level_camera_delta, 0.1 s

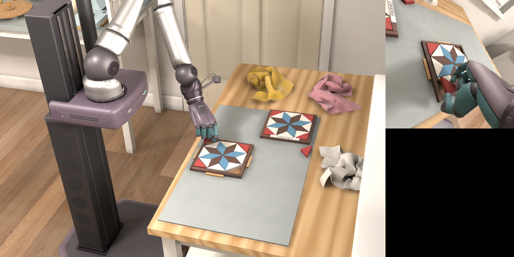R -17 1090 1488, 0 100 0, 44 0 -90, 15, tips 17 26 107, 17 67 108, 6 44 68, -10 41 61, -21 40 55. Base. Camera 1123, -4 57 82, 100 7 0

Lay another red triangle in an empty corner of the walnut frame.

R499503507501501501498t500501499i500497499m500500500r500499501l501499501 B500500500
